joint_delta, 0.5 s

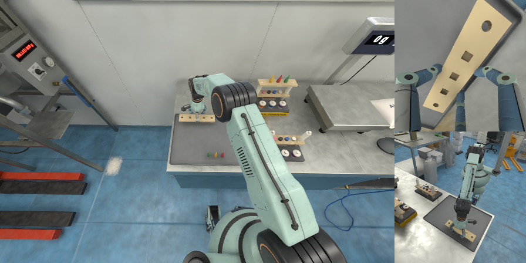R joints -20 63 57 -3 53 21, 600 232 56, 0 0 -100, 100 2 0, 64, tips 0 -46 147, 31 19 145, -32 19 146. Torso joints 286. Base. Camera 40 213 781, 52 2 -86, 3 -100 0

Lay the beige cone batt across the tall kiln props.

R529360612506529466485t500518496i496486498m503488498 B500500500
